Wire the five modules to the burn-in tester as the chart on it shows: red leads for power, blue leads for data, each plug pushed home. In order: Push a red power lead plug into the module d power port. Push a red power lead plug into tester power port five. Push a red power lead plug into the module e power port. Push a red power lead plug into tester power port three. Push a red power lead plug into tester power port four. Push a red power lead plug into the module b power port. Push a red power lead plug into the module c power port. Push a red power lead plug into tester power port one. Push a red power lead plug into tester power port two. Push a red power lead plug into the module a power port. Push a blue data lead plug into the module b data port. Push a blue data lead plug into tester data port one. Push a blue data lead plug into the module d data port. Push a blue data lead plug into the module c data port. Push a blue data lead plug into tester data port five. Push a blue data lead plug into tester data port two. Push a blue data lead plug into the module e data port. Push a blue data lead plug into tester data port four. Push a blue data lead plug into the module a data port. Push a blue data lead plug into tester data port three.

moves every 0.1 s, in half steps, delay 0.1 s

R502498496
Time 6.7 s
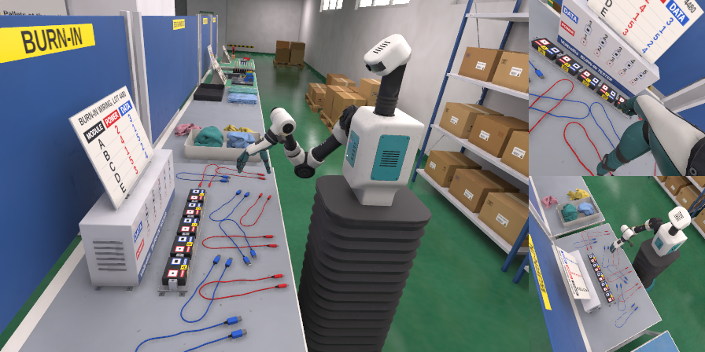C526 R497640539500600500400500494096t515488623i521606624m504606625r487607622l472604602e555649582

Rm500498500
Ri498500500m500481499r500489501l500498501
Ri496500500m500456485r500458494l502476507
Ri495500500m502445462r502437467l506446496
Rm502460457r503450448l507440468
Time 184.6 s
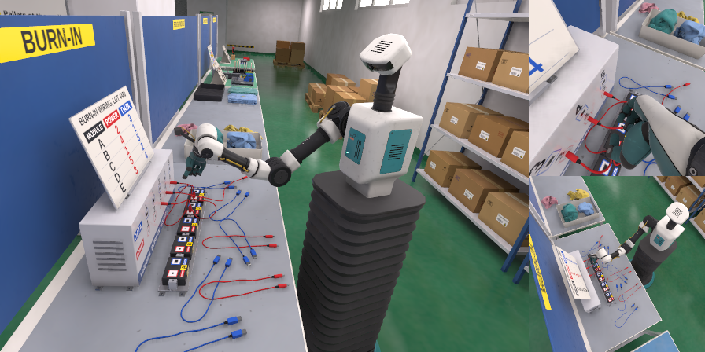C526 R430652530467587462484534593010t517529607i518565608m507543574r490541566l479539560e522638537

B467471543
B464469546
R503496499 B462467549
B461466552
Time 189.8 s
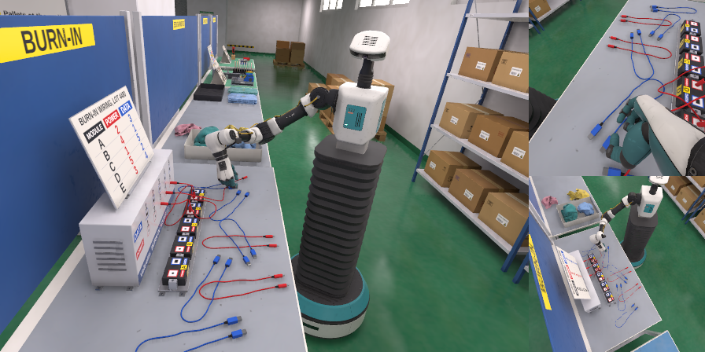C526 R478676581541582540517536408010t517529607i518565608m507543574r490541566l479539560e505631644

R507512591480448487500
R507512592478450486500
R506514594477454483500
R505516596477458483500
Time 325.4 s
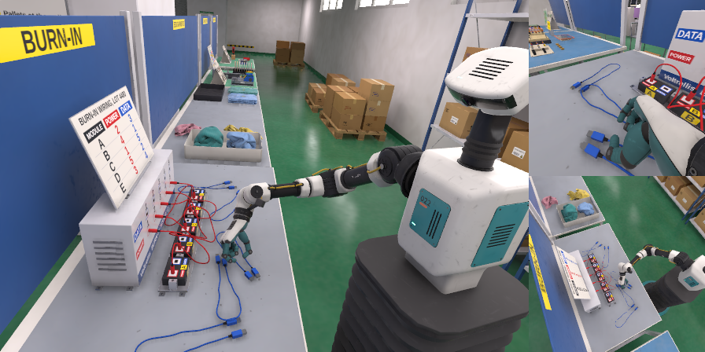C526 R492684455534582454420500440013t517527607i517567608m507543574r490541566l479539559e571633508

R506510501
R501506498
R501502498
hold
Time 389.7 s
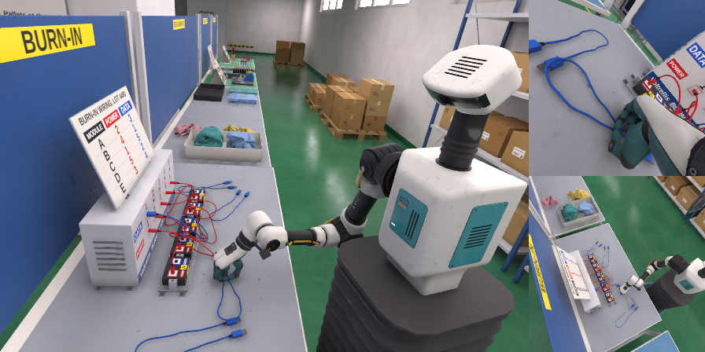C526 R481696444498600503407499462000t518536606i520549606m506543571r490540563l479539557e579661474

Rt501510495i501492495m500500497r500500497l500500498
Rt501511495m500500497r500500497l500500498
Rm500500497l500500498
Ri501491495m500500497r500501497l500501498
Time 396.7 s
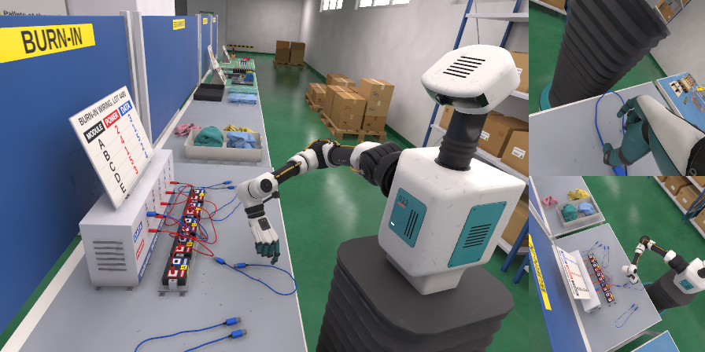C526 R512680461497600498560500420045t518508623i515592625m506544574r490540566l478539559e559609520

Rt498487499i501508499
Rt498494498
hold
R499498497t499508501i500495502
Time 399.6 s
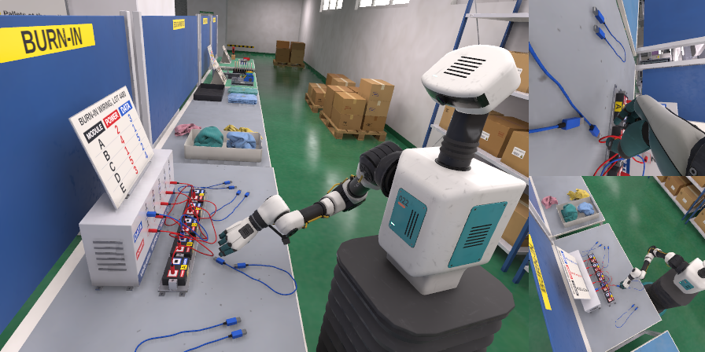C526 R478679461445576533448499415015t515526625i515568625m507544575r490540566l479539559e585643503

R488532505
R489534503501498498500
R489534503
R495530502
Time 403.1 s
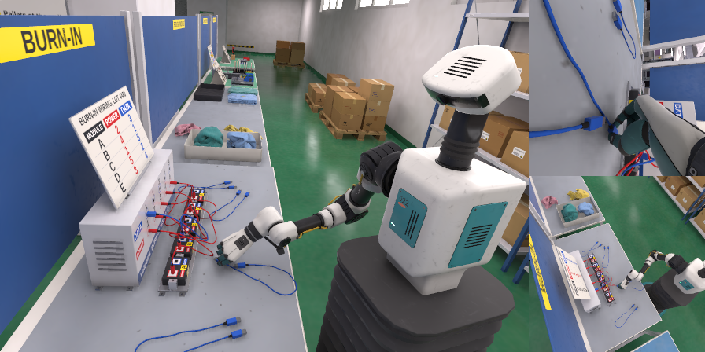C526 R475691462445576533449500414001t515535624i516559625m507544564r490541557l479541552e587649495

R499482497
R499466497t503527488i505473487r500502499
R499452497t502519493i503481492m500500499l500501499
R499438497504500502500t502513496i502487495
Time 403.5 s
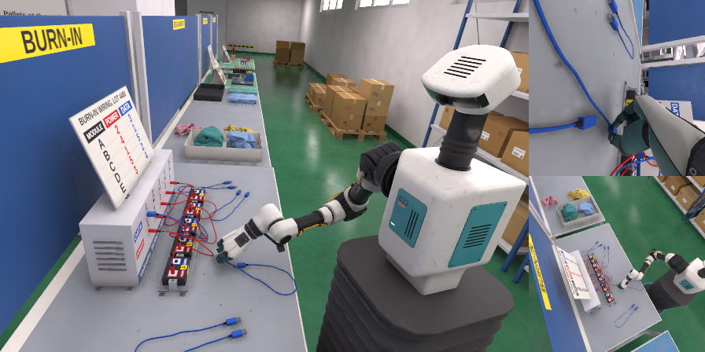C526 R475686463445577533448500414002t515535624i516559625m507545563r490543556l478542551e585646499

R499428497506502506500
R500420500511504513500
R497408501519506519500
R495400504522508526500t502516495i503485495m500500501
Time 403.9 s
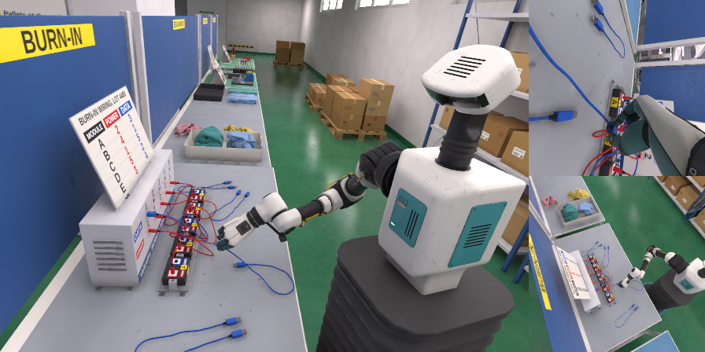C526 R475673463441571538447502415003t515535624i516559625m507545562r490543555l478542550e583640505

R494396506523512529500t502519493i503482493l500500501
R495396509522512530500t502522491i503479491
R494394511521514532500t503524490i504475489
R496396511521514532500t503527488i505472487
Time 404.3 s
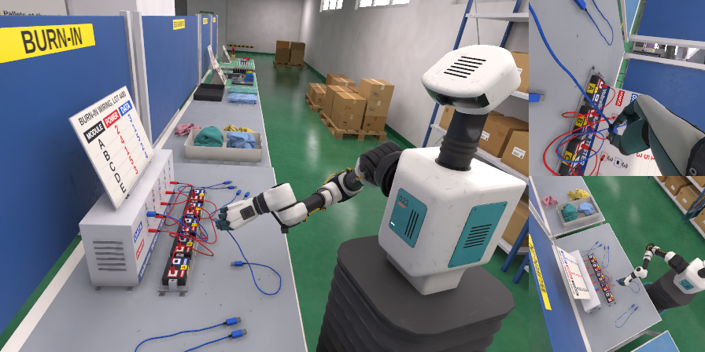C526 R474652466432553552441503420002t515536624i515560625m507545563r490543556l478542551e581636509

R496394511519516533500t504529486i506470485
R498396512518518535500
R499396515517520536500
R501400514515520535500t504528487
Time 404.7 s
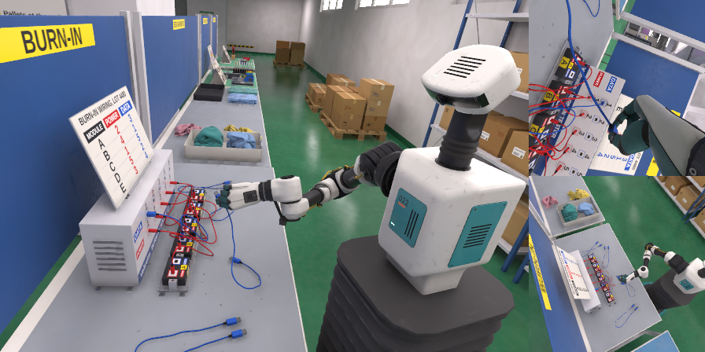C526 R473631469430530564432497427001t515536623i516560625m507545563r490543556l478542551e577634511

R503398515515520535500
R506400519513520534500
R507400520512522536500
R510400519511522538500
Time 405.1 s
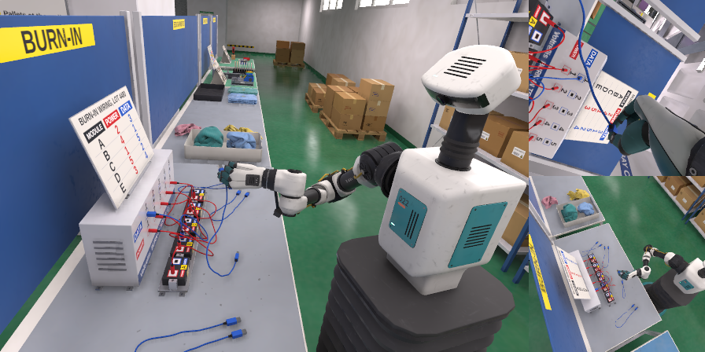C526 R475608475436505576424485437001t515536623i516560625m507545563r490543556l478542551e571636508

R512402520511524538500
R516402520511524538500
R518406521509524537500
R521404525507526538500
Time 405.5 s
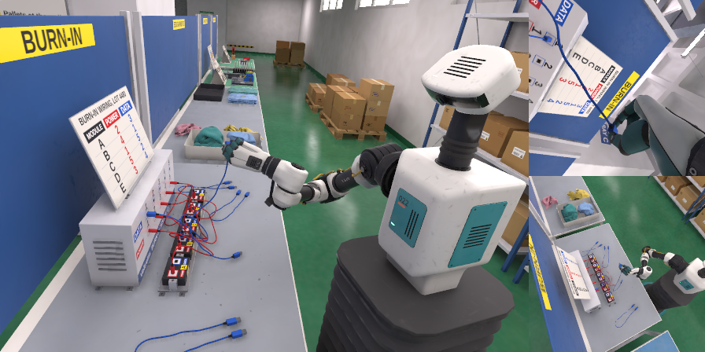C526 R478588480450485585421468448001t515536623i516560625m507545563r490543556l478542551e565636506

R522408526505526537500
R525410525505526537500
R526416523506526535500
R525428521504522530500
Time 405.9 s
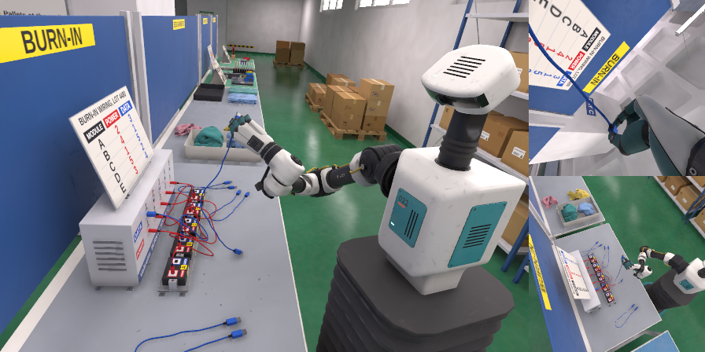C526 R484571487471473592423450460001t515536623i516560625m507545563r490543556l478542551e557631507

R521442516502518522500
R515458510500512516500t504525489i505472487l501500500
R511472506500510512500t502518493i503480492m500500499l501500499
Rt502512496i502486495
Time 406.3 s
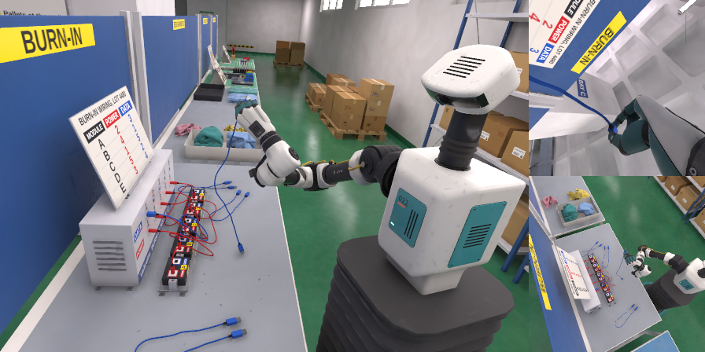C526 R488562490483469594426441467001t515536624i516560625m507545563r490543556l478542551e553627508

hold
R498496495
hold
hold
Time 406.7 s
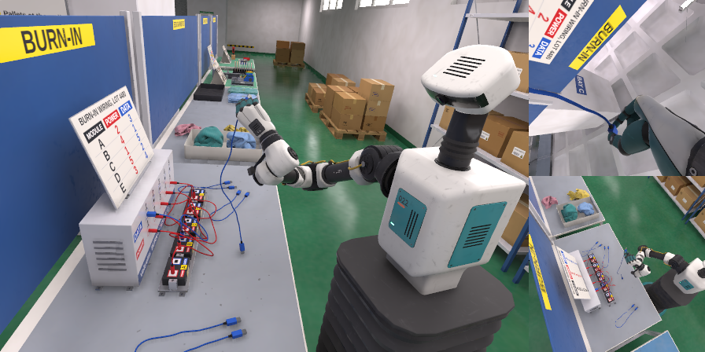C526 R488562491484469594426440468002t516535624i516560625m507545562r490543555l478542550e552627508

hold
hold
R500498491
R499496490
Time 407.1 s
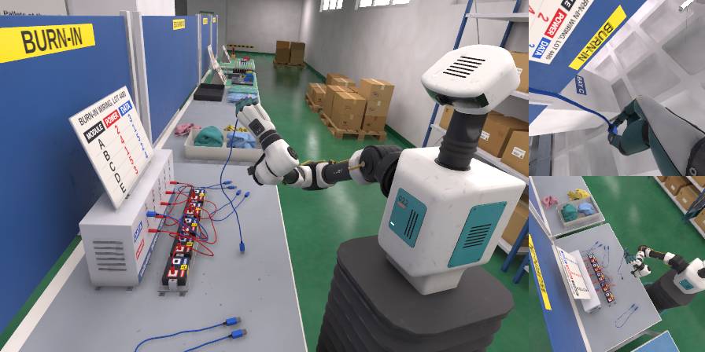C526 R488562491484469594426440468002t516535624i516559625m507545562r490543555l478542550e552627508

hold
R499496493
hold
hold
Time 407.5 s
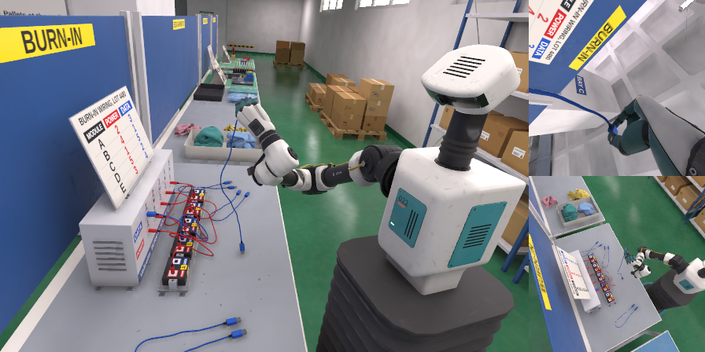C526 R488562490484469594426440468002t516535624i516559625m507545562r490543555l478542550e552630506

B498498500
B490494500
B481488500
B474484500
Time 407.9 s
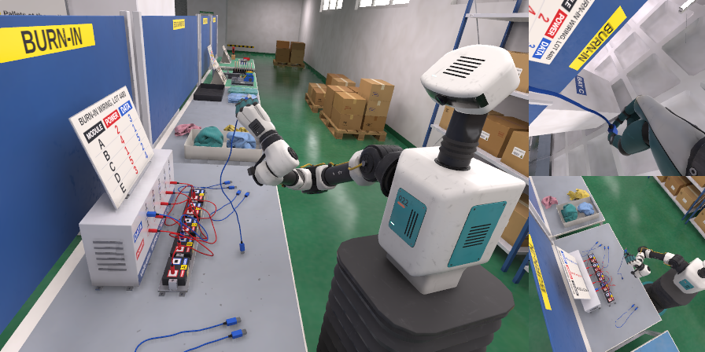C526 R488562491484469594426441468002t516535624i516560625m507545562r490543555l478542550e553630507

B471482500
B473483500
B481488500
B491494500
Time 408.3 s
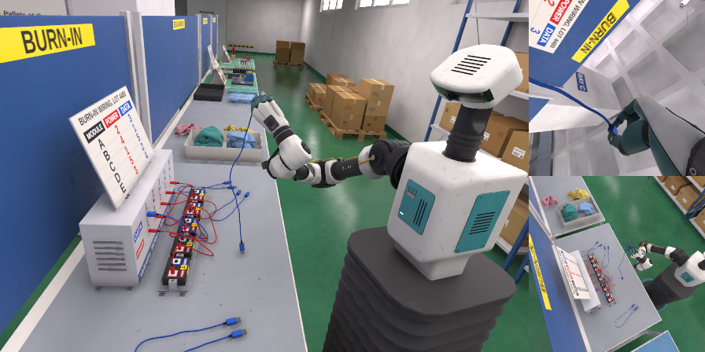C526 R499562504484469594427440468002t516535624i516559625m507545562r490543555l478542550e561629518

hold
hold
hold
hold
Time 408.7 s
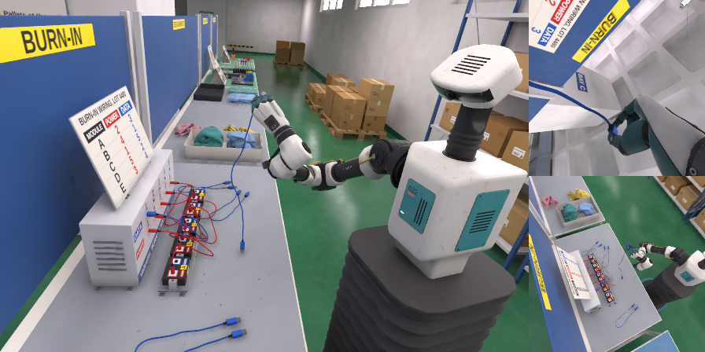C526 R498562503484469594426441468002t516535624i516559625m507545562r490543555l478542550e563631519

hold
hold
hold
hold
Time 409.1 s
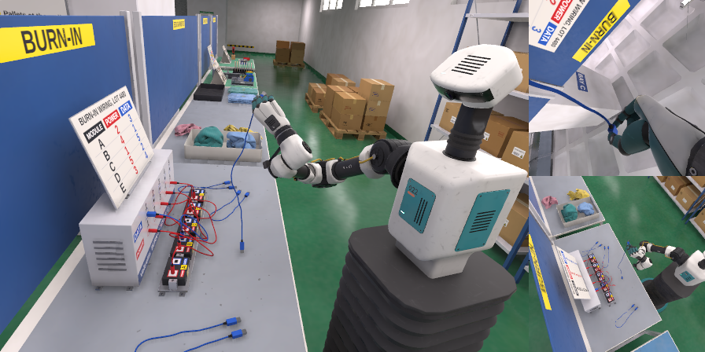C526 R499562504484469594426440468002t516535624i516559625m507545562r490543555l478542550e563630520

hold
hold
hold
hold
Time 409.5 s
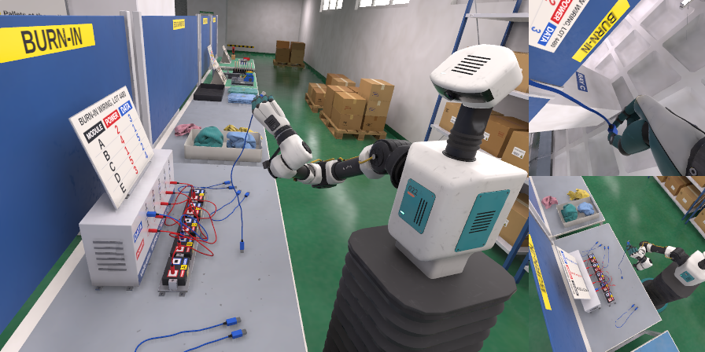C526 R499562504484469594426440468002t516535624i516559625m507545562r490543555l478542550e563630519

hold
hold
hold
hold
R495504497496498500500
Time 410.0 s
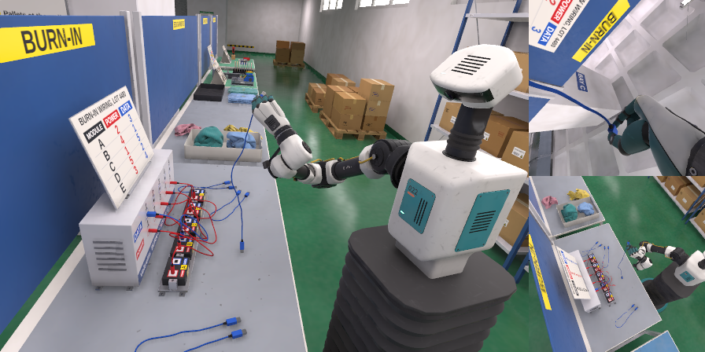C526 R499562504484469594426440468002t516535624i516559625m507545562r490543555l478542550e563630519

R487512502490496501500
R476524510480490503500
R466536516472488505500
R458548523464486508500
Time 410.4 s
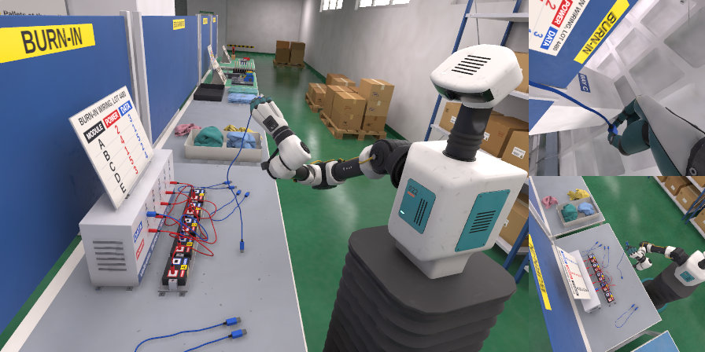C526 R496566506480477595429437470002t516535624i516559625m507545562r490543555l478542550e563631519

R452556526458484511500
R449560527453484511500
R451562528452486513500
R452562529452488513500
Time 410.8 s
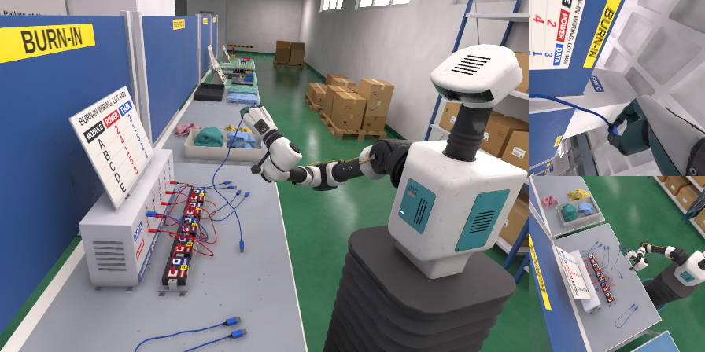C526 R486578512471504596435426483002t516535624i516559625m507545562r490543555l478542550e563633517

R452564529451490514500
R453564527451492514500t501515495i503484495m500500501l500500501
R455566528450494516500t501514495i503486495
R457564529452496517500i502486495
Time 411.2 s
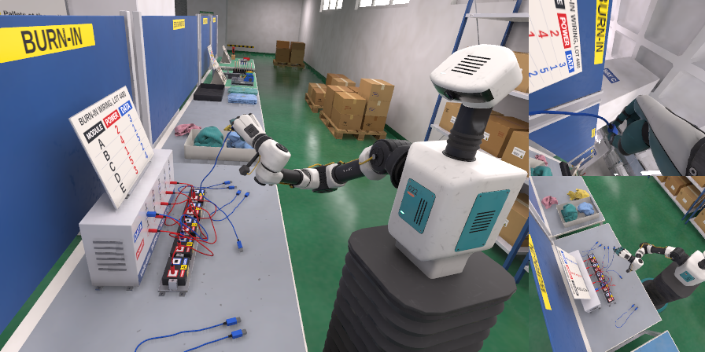C526 R476593518464531588443418506002t515535624i516559626m507545562r490543556l478542551e563634516

R456566531450498516500
R456566531449500518500
R457566529451500519500t502517494i503483493
R460568528450502521500t503520493i504480492
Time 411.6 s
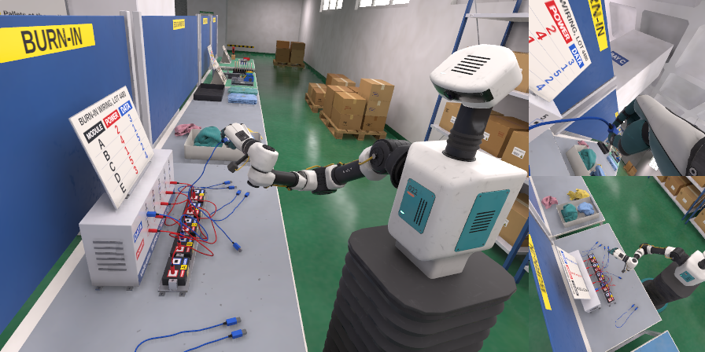C526 R468605523459552575451418530002t515535624i516559625m507545563r490543556l478542551e563635515

R460568528450504521500t503523491i504477490
R460566528450504521500t504526489i504474488
R460566528452506522500t504528487i502471486
R460566528450506521500t506529486i504470485
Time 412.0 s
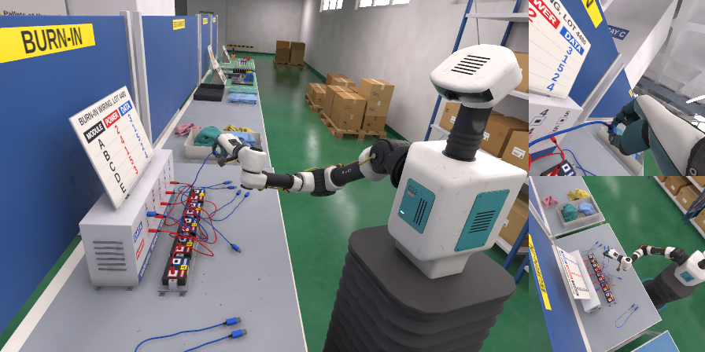C526 R458622529451569553464429560001t514536624i517559625m507545563r490543556l478542551e561636514

R461566526449508522500
R461566526449508522500i505470485
R462568525449510522500
R462564523450510525500
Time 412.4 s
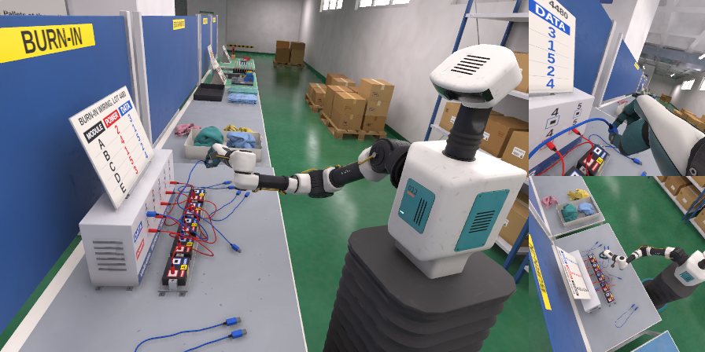C526 R450636534442576530477450584001t515536623i516559625m507545563r490543556l478542551e559637511

R462564520448510524500
R461562517449510527500
R461564513450508525500
R467564510455508523500
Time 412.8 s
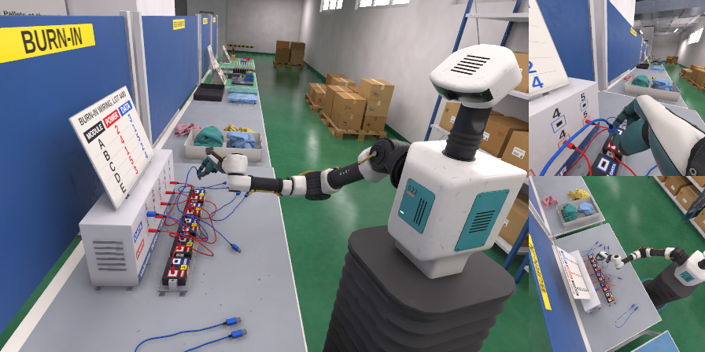C526 R441649537431572508490479597001t515536623i516559625m507545563r490543556l478542551e556638508

R474564506464506519500
R485566503477504513500
R496566500
R501558498
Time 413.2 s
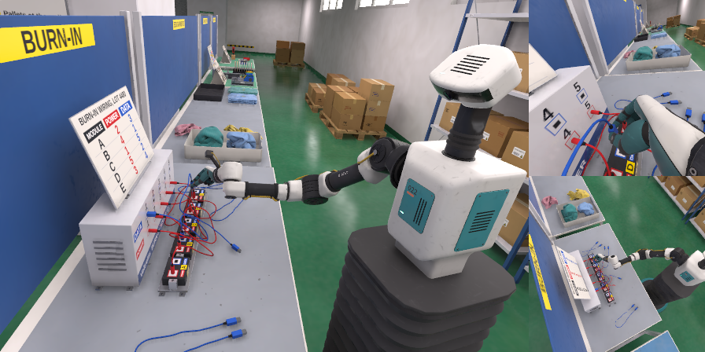C526 R436661538424565496494499600001t515536623i516559625m507545563r490543556l478542551e554639504

R504546497t505522491i504477490m500500499
R504532497t504514495i502485494l500500499
R504518497t504512496i502486495
R503506499
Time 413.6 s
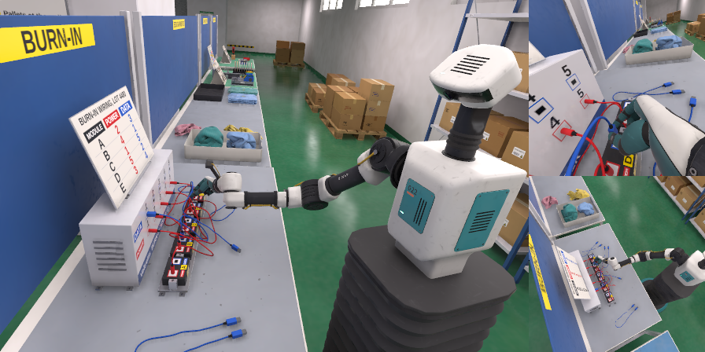C526 R436672538424564495494500600002t516536624i516560625m507545562r490543556l478542551e554642501

Rt502513496l501500500
hold
hold
hold
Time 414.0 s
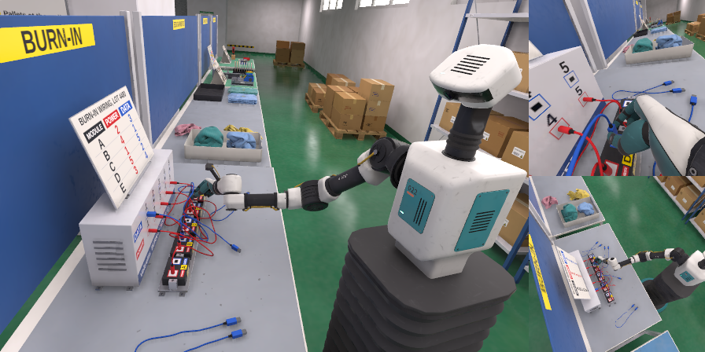C526 R436673538424564495494500600002t517535624i516560625m507545562r490543556l478542550e554642500

hold
hold
R504496500
R505494503t500514495m499500501
hold
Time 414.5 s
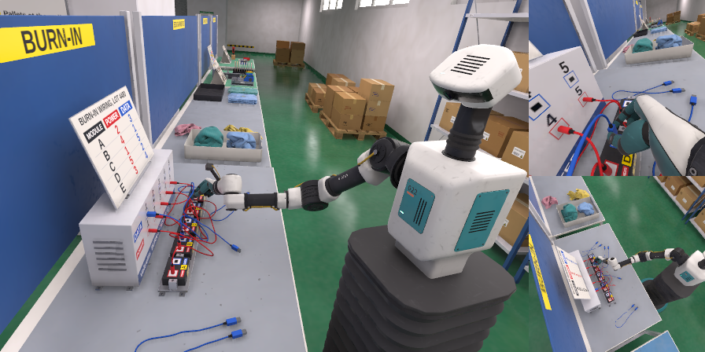C526 R436673538424564496494500600002t517535624i516560625m507545562r490543556l478542550e554642500

hold
hold
hold
hold
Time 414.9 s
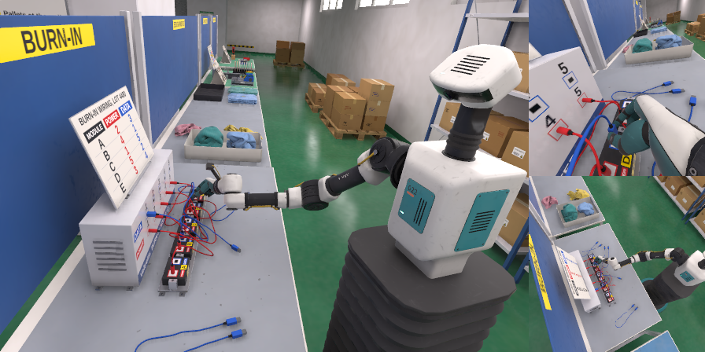C526 R436673539424564496494500600002t516535624i516560625m506545563r490543556l478542550e554642501

hold
R502506496506502501500
R500514491511502504500
R500516491
R501510494
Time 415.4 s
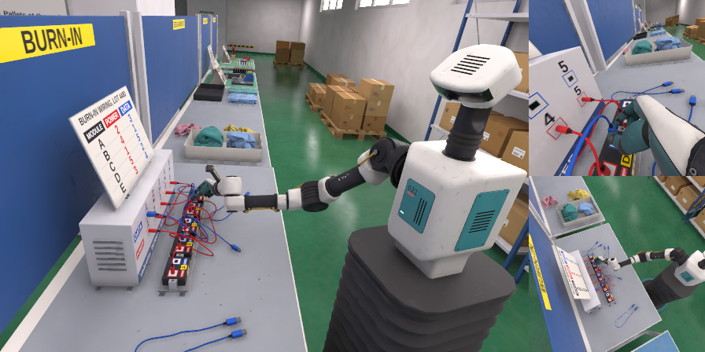C526 R436675538423564499495496600002t516535624i516560625m506545563r490543556l478542550e554644498

R504506497
R504506497
R503504499
R503504499
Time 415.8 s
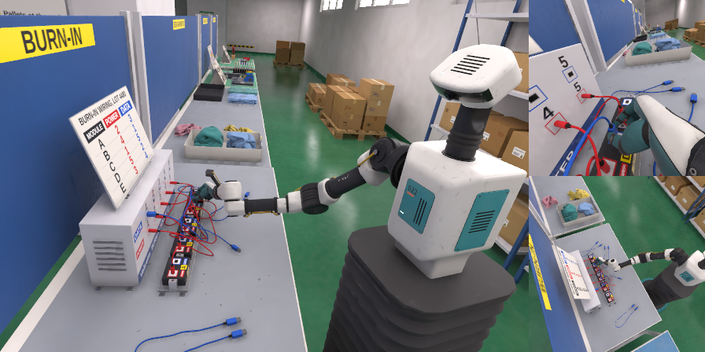C526 R436677538423563499495495600002t516535624i516560625m506545563r490543556l478542550e553644497

hold
R503502499t500515495i503484494
Rt500518494i503481493
Rt501521492i504478491
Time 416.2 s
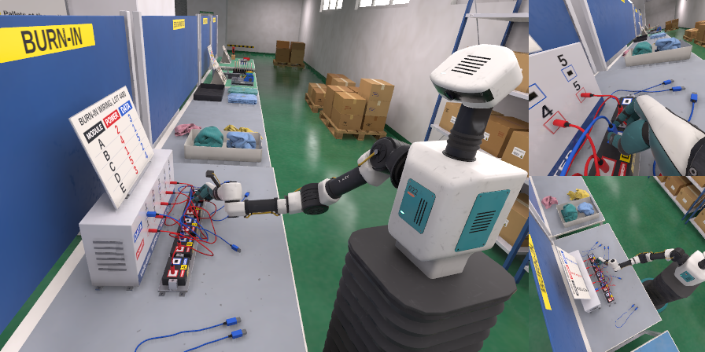C526 R436677538422563499495495600002t516535624i516560625m506545563r490543556l478542550e553644497

Rt502524490i505475489
Rt502527488i506472487
Rt502529486i506470485
hold
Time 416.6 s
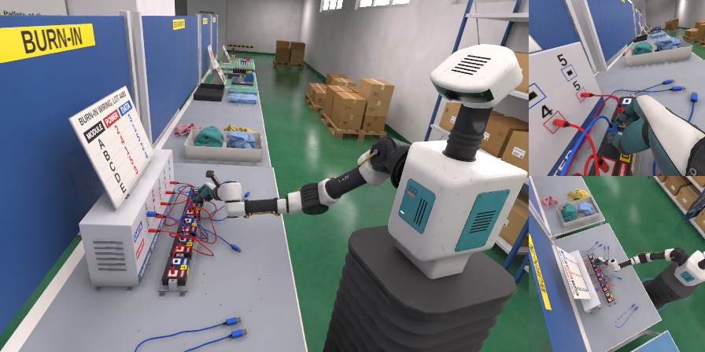C526 R436677538422563499495495600001t516536624i516559625m506545563r490543556l478542550e553644497

R501504498
hold
R503504499
hold
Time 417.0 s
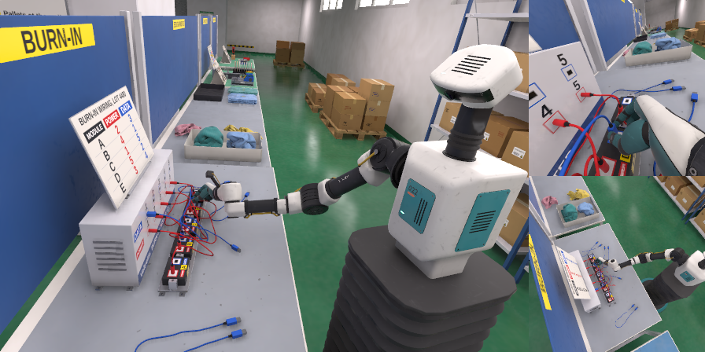C526 R436678538422563499495495600001t516536623i516560625m506545563r490543556l478542550e553644497

hold
hold
R501506498
R502510496
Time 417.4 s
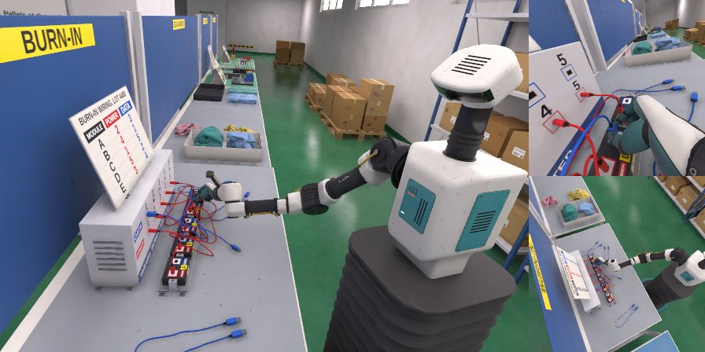C526 R436678538422563499495495600001t517536623i516560625m506545563r490543556l478542550e553644497

R504514497
R504512497t502529486i506468484
R504512497
hold
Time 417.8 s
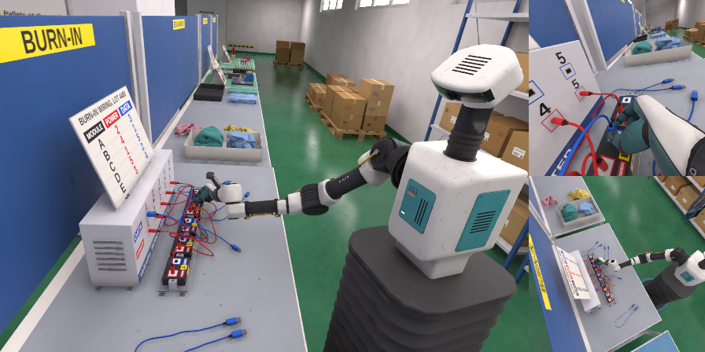C526 R436679538422563499495495600001t517536623i516560625m506545563r490543556l478542550e553644496

hold
R501512498
R500514496
R500516496
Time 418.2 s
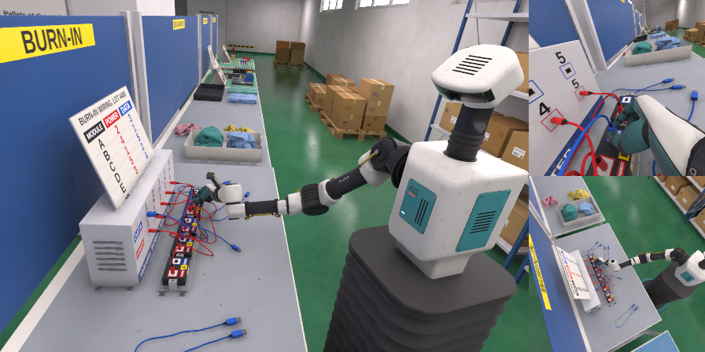C526 R436679538422562499495495600001t518536623i517560625m506545563r490543556l478542550e553644496

R501518494
hold
hold
R502516496
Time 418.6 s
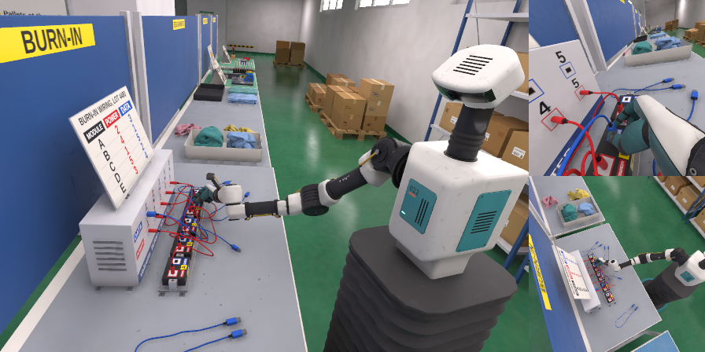C526 R436679537422562500495494600001t518537623i517560625m506545563r490543556l478542550e553644496

hold
hold
R500520496
R500522496
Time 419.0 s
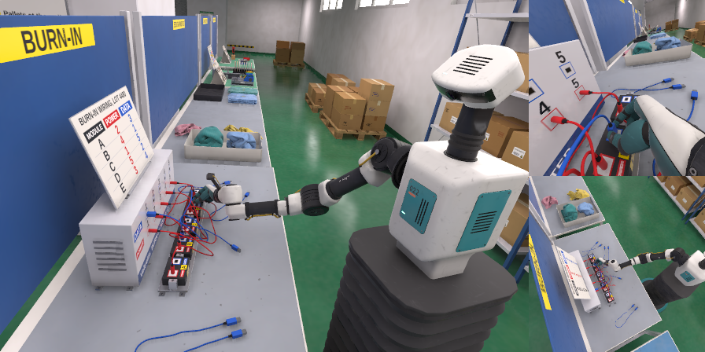C526 R436679537422562500495494600001t518537623i517560625m506545563r490543556l478542550e553645496

R501520494
hold
hold
R502508496
R502502496
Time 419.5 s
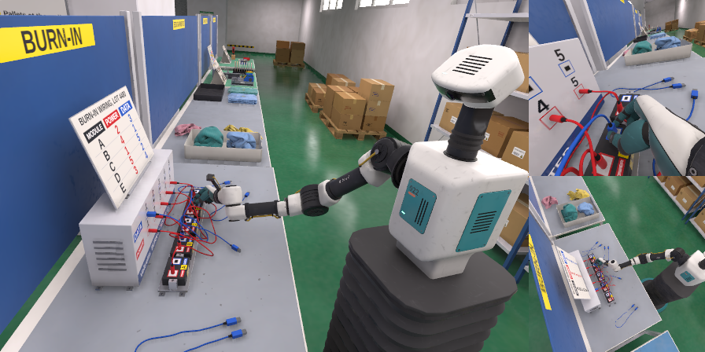C526 R436680537422562500495494600001t518537623i517560626m506545563r490543556l478542550e553645496

R501494498
R501490498
R503490499
R504490497t502526488i505471486
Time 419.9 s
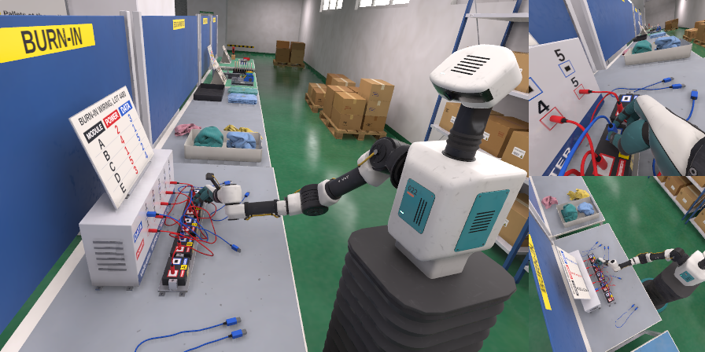C526 R436680537423563499495495600001t516536623i516560626m506545563r490543556l478542550e553645496

Rt501519493i503478491m500500499
hold
Rt502522491i505474489
R504494497t502520493i504477491m500500501r500500501l500499501
R503496499t501508497i502490496m500499505r500499502
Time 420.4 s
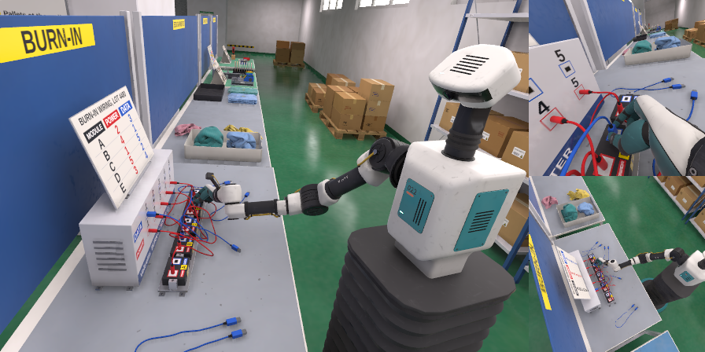C526 R436680537423563499495495600002t516536624i516560626m506545562r490543556l478542550e553645496

R501496498t500494500i499504499m500498509r500498505l501497505
Rt498489501i497510500m500500508r500497508l501498508
R507494499t499489501i498511500m500500504r500498507
R516492500i498507500m500500502l500500504
